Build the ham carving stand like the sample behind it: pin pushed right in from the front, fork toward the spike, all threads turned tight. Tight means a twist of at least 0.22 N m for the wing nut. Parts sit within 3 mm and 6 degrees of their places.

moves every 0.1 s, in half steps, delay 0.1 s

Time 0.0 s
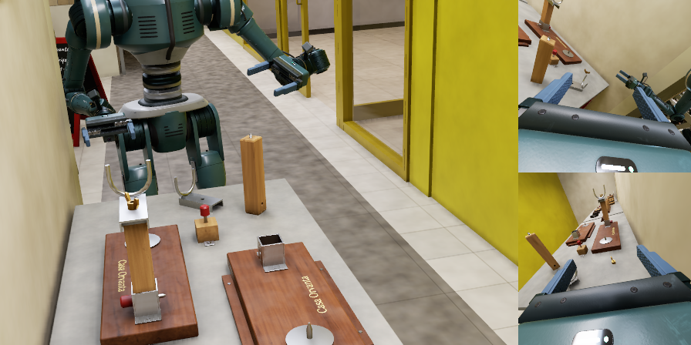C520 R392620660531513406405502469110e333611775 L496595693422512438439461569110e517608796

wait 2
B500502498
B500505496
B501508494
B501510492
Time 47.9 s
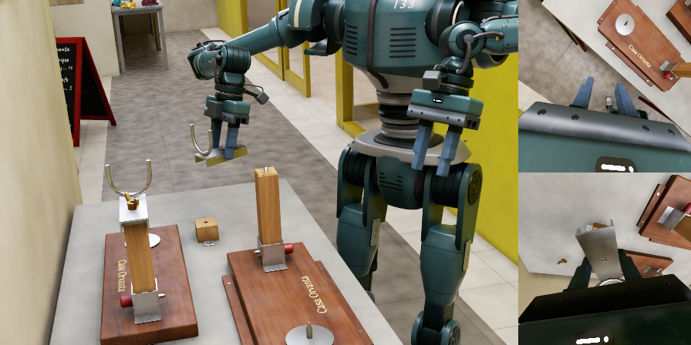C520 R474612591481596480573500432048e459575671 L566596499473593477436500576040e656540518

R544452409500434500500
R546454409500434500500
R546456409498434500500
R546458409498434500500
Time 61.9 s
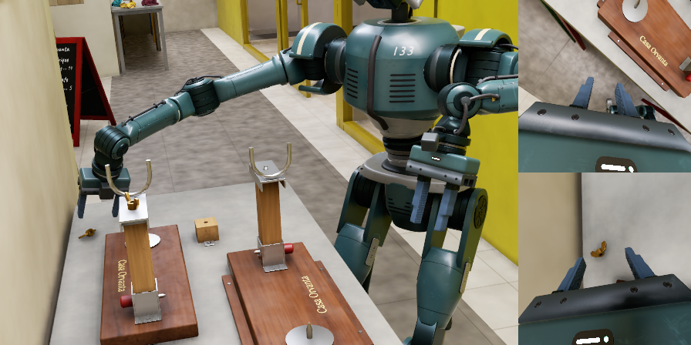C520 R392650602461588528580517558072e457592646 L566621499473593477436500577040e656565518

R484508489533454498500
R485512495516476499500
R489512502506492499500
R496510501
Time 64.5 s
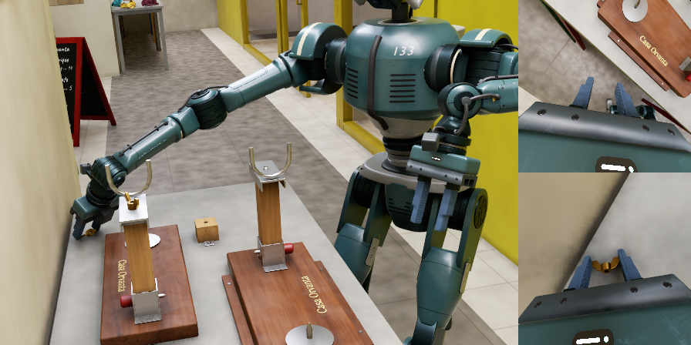C520 R383662605453581535560500580047e461597635 L566621499473593477436500577040e656565518

hold
hold
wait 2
R502482500
R508462502500498502500
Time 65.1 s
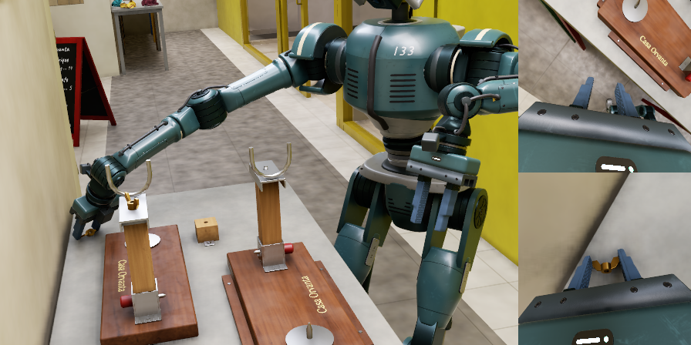C520 R383662605454582534560501580047e461597637 L566621499473593477436500577040e656565518

R524454511500496502500
R550462518500494500500
R574474529500492498500e482480600
R591484534500492498500e489480598
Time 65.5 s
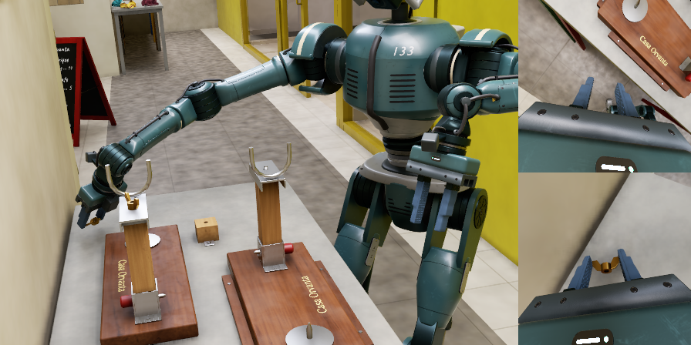C520 R390654607451581532557502582047e456593654 L566621499473593477436500577040e656565518

R605494539500490498500
R610502540500488498500
R610510542500488498500
R603520538500490498500
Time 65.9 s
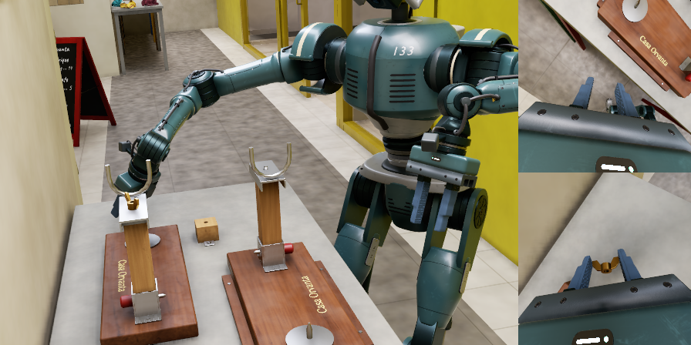C520 R414653616449582527549502587047e457590673 L566621499473593477436500577040e656565518

R572528526
R542534514
R517530505502500498500
R506524501
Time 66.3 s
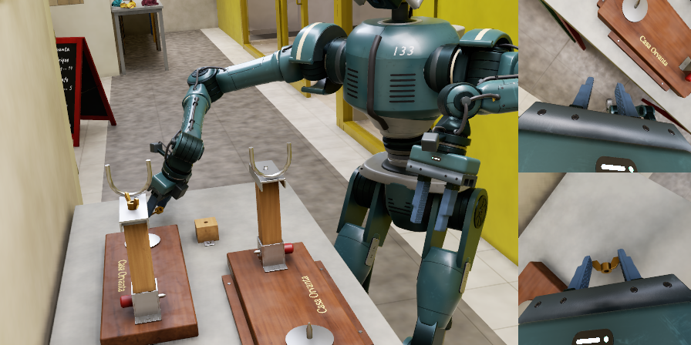C520 R425659620449582527547501588047e458591677 L566621499473593477436500577040e656565518

R502518500
R500518500
R500514500
R500510500500500500525
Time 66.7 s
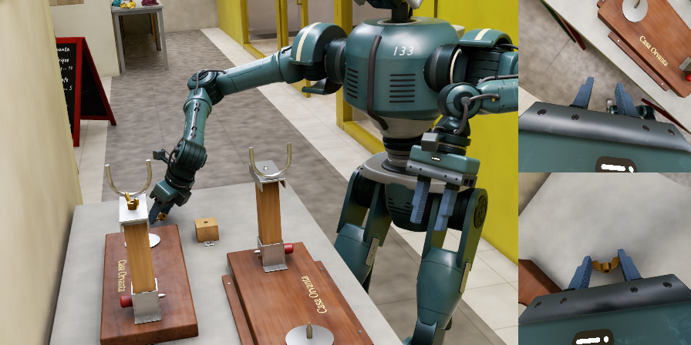C520 R425663620449582527547500588047e458593676 L566621499473593477436500577040e656565518

hold
hold
hold
hold
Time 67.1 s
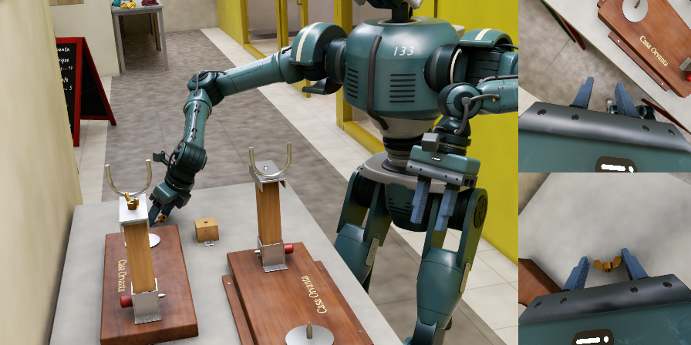C520 R425663619448582526547501588068e458593676 L566621499473593477436500576040e656565518

hold
hold
hold
R506494503497500493500
R510484502491500484500
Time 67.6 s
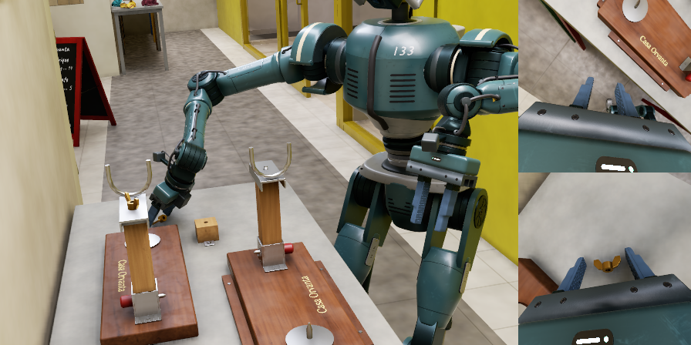C520 R425663620449582526547501588071e458593677 L566621499473593477436500577040e656565518

R504480501481500464500
R500488502472500444500
R496492501466500434500
R496492501462500432500
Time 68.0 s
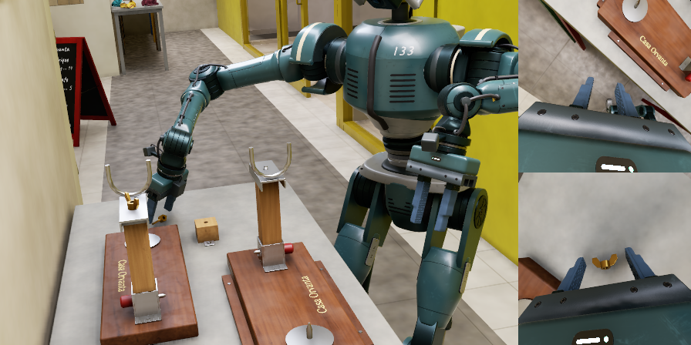C520 R426660620476596513547499588072e459588684 L566621499473593477436500577040e656565518

R495488503462500432500
R496486501462500432500
R496486501464500434500
R496486501466500436500
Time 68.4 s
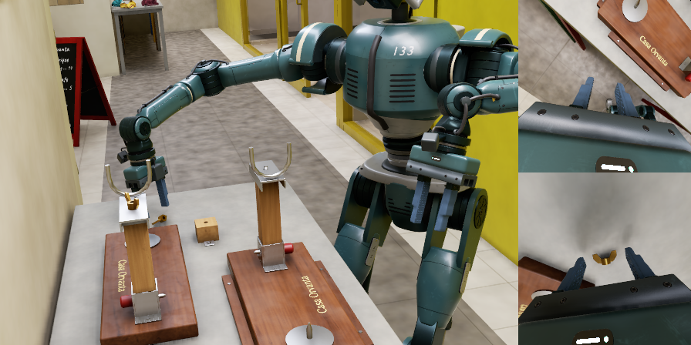C520 R425657621524596487547500588072e459589682 L566620499473593477436500577040e656565518

R493486503470500445500
R491490502476500457500
R493498503485500475500
R498506502492500488500
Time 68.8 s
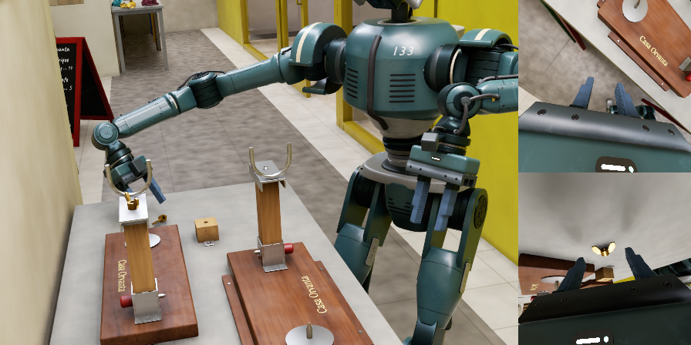C520 R423655621556577470547501588072e457595669 L566620499473593477436500577040e656565518

R502508502
R502508498
hold
R500502500
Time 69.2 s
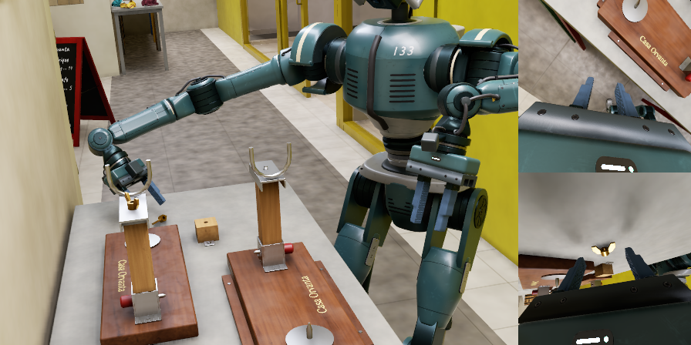C520 R423656621559574468547501588072e458596668 L566621499473593477436500577040e656565518

hold
hold
hold
R509508496502502498494
R518518489503506496500e504500513
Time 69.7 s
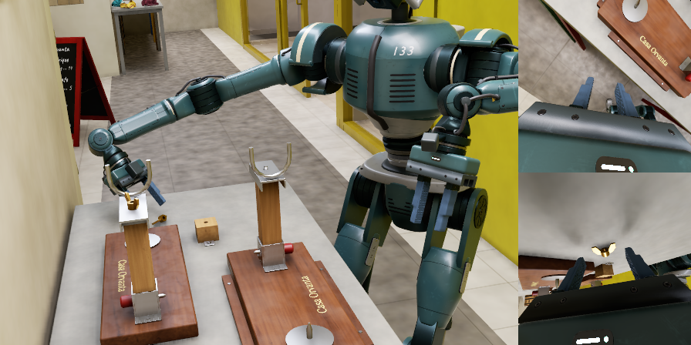C520 R423656621558575468547501588072e458596669 L566621499473593477436500577040e656565518

R525528487
R523530488
R518522489
R509512494
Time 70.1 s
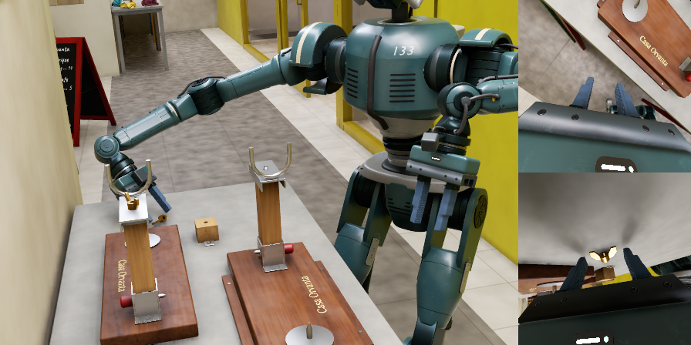C520 R429662618559574468549499587066e458598671 L566621499473593477436500577040e656565518

hold
hold
R502504498500500500460
R502504498500500500460
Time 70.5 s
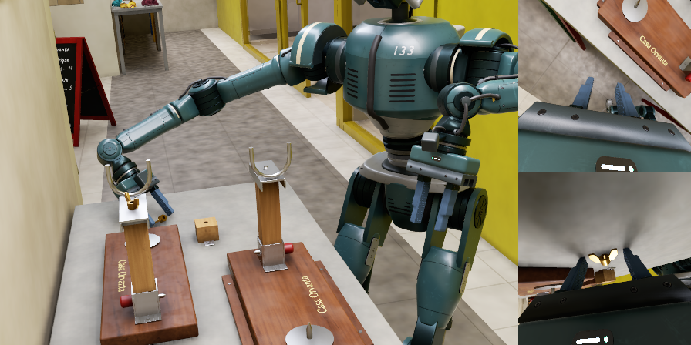C520 R429662618559574467549500587066e459598671 L566621499473593477436500577040e656565518

R502504500500500500460
R502502500502498500460
R502502500502498500460
R502502500500500500490
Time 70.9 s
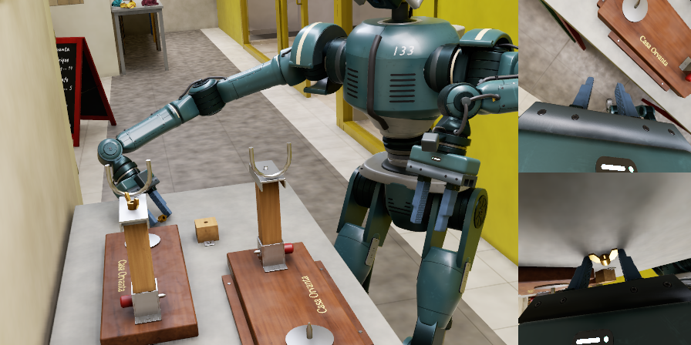C520 R429662618558574467549500587047e459598671 L566621499473593477436500577040e656565518

R500504502500500498490
R500502502500500498490
hold
hold
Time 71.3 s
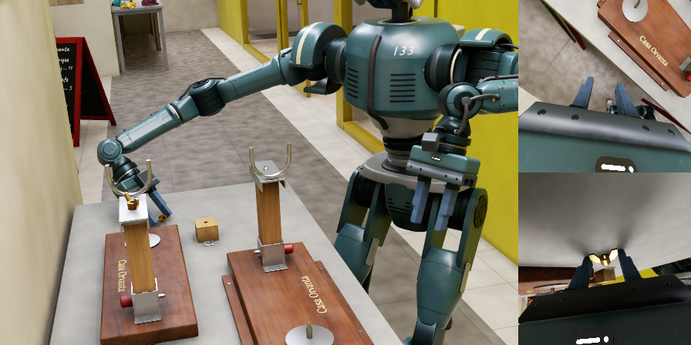C520 R429662618559574467549500587047e459598671 L566621499473593477436500577040e656565518

hold
R500504500502500500500
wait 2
R500488500504500503500
R500476500506500509500
R498478502515500527500
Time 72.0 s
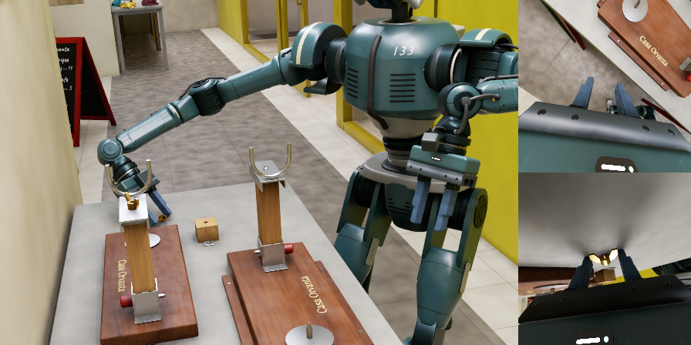C520 R429660618556576469549499587047e458596674 L566621499473593477436500577040e656565518

R497492504526500546500
R495502505534500558500
R493504503535500562500
R493502503536498564500
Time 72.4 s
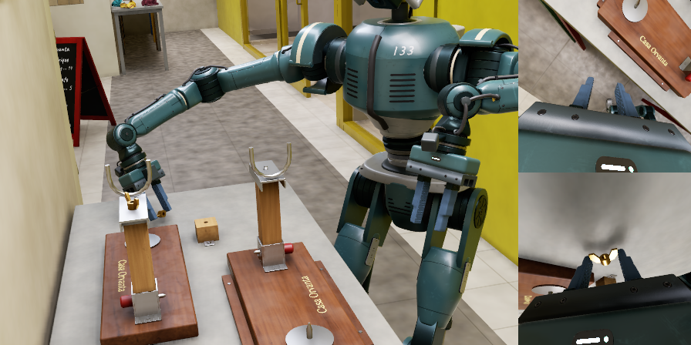C520 R428660619529595485550499587047e459589684 L566621499473593477436500577040e656565518

R493500505536498564500
R493496505536500564500
R493494503536500564500e491502472
R491492502536500564500
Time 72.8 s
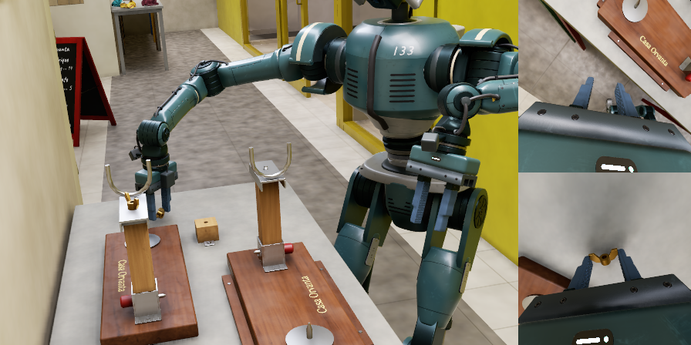C520 R427660620483598511549499587047e459588682 L566620499473593477436500577040e656565518

R491490502536500564500
R493490503534500564500
R496490501533500559500
R500496498525500541500
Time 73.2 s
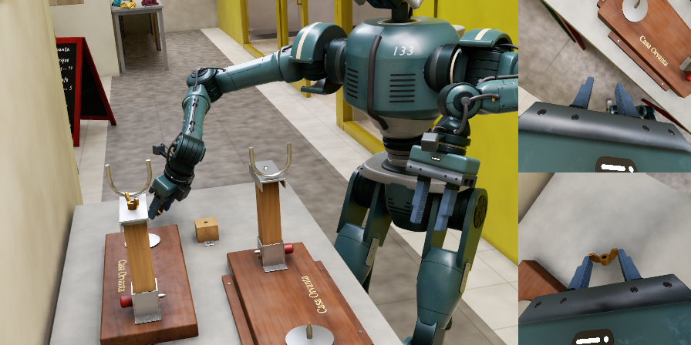C520 R426658620443575533550500587047e457593672 L566621499473593477436500577040e656565518

R505504495513500525500
R507510497
R507516497502500502500
R507516497
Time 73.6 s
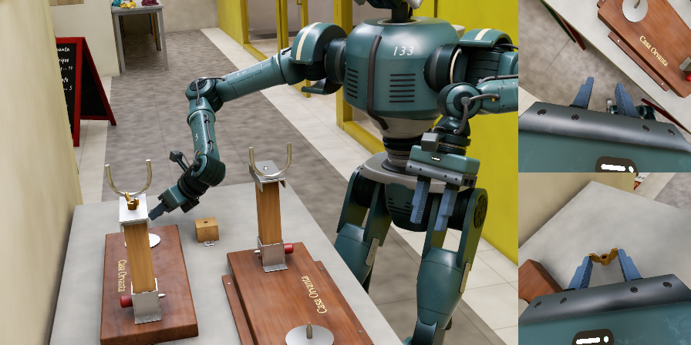C520 R427659619432561539550500587047e458597667 L566620499473593477436500577040e656565518

R507516495
R505512497
R502508498500500500521
R502504500
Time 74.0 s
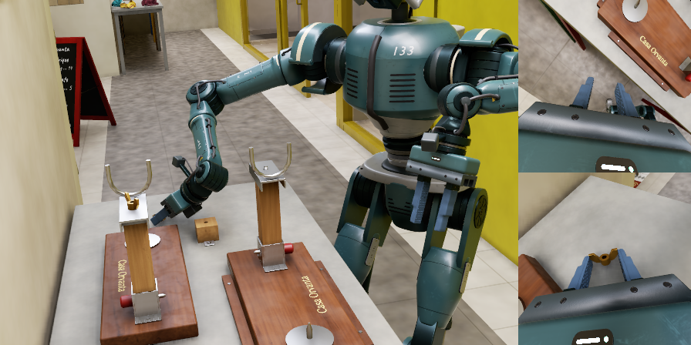C520 R428662619432562539550500587047e458598666 L566621499473593477436500577040e656565518

hold
hold
hold
hold
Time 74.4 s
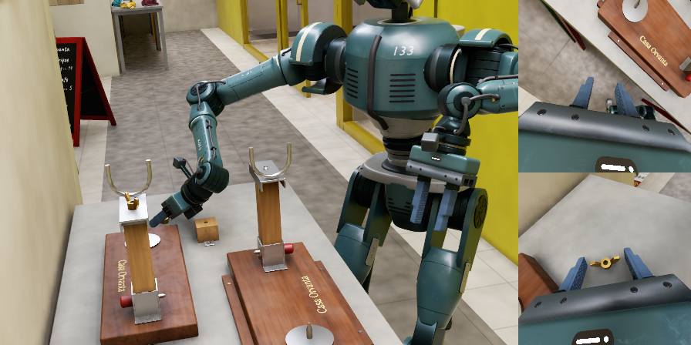C520 R428662619432561539550500587068e458598666 L566621499473593477436500577040e656565518

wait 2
R514488492
R527474485496504499500
R528468481478516498500
R519468487456532494500
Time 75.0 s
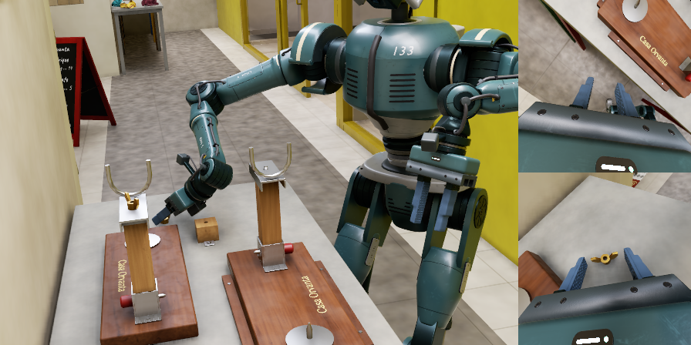C520 R432658616434564538553505584068e458598665 L566621499473593477436500576040e656565518

R507476495439550490500
R498482500429564486500
R495486503430574482500e502474551
R493484503435578479476
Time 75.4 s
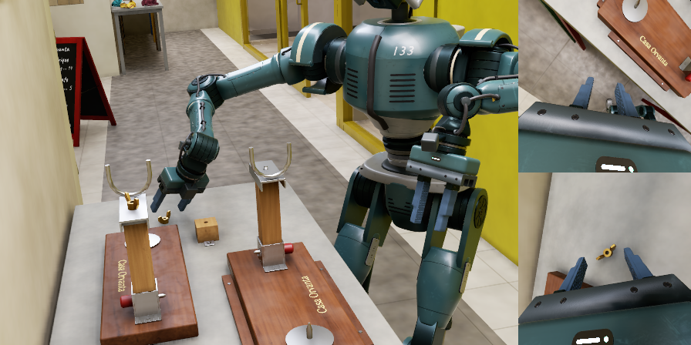C520 R433653616455585527584530545068e458594675 L566621499473593477436500577040e656565518

R493484503442582474500
R491484504447586471500
R493484505457586467500
R491486504466580467500
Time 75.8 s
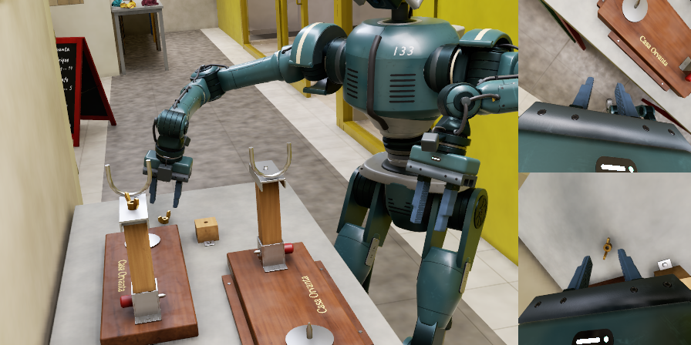C520 R431650617485598509596516478044e460590684 L566620499473593477436500577040e656565518

R491492504476558475500
R489502506489532486500
R493508505
R498508502
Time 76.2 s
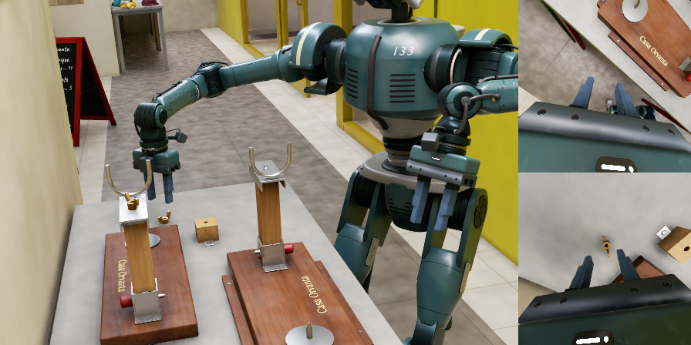C520 R429650618500600500587500450044e460589686 L566621499473593477436500577040e656565518

R500504500500500500500
hold
hold
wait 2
R504520499500496500492
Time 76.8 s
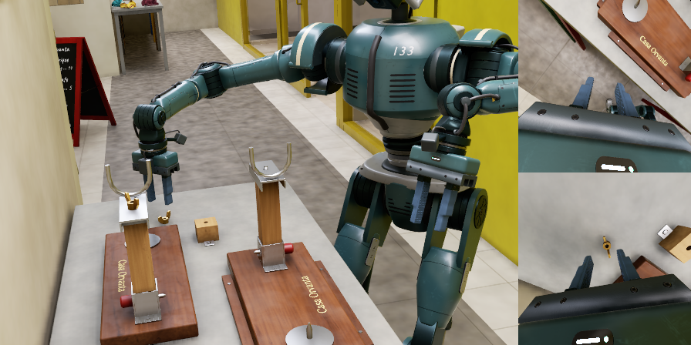C520 R429650618500600500587500450044e460589686 L566621499473593477436500577040e656565518

R509542498
R509558498500496500500
R505560497
R500546498
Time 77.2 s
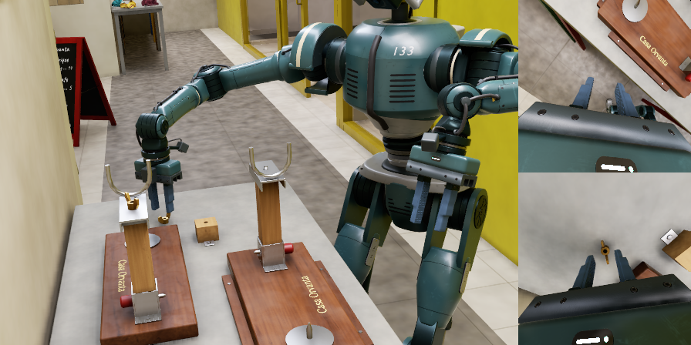C520 R431660617500600500588500452036e461593685 L566621499473593477436500577040e656565518

R500526500
R502510500
hold
R500500500
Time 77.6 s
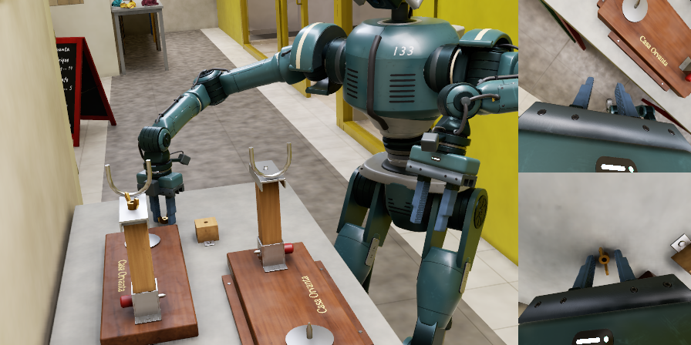C520 R431664617500600500588500452036e461594684 L566621499473593477436500577040e656565518

R498500500500500500464
hold
R500500500
hold
